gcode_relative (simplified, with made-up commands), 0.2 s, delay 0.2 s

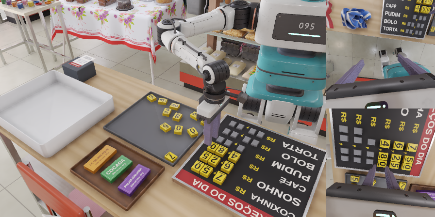R 484 -232 908, 0 1 -100, 96 -28 0, 33. L 266 158 1159, 0 0 -100, 0 -100 0, 128. Base. Camera 1171 -112 1573, -73 -31 -61, -36 93 -5

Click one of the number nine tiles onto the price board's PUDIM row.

T1 G91 G1 X-30.7 Y-44.8 Z2.2 A-0.1 B0.2 C-2.2 S33.2
